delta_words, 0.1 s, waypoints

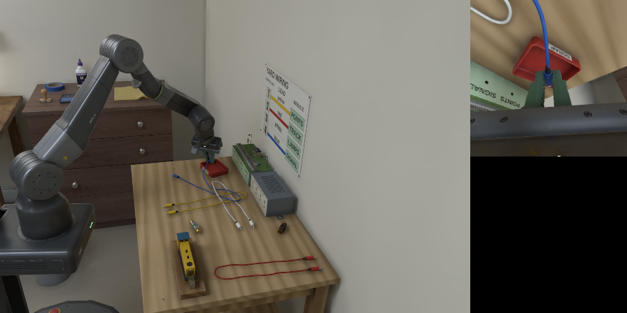R -70 741 1400, 12 92 38, -95 0 30, 10. Base. Camera 815, 2 46 89, 100 -4 0

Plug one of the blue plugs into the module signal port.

R right 68 down 19 near 1 cw 47 close 10 B500500500
